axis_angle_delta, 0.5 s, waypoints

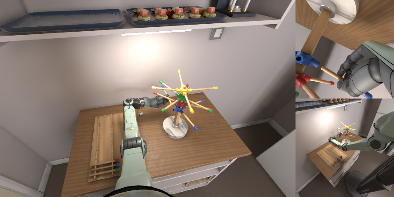R 728 -267 222, -1 -86 52, 27 -50 -82, 5, tips 19 41 149, 30 65 150, 8 66 149, -13 52 67. Base. Head -11 43. Camera 112 -16 821, 72 -14 -68, -19 -98 0

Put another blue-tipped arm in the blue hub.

position: 0.4 -2.7 0.3; rotation: -0.58 0.66 0.47 2.3; gripper: 0.0; thumb: 0.3 1.2 -0.4; index: -0.1 -0.7 -0.3; middle: 0.0 -0.4 -0.2; ring: 0.0 0.0 0.0
base: 0.0 0.0 0.0
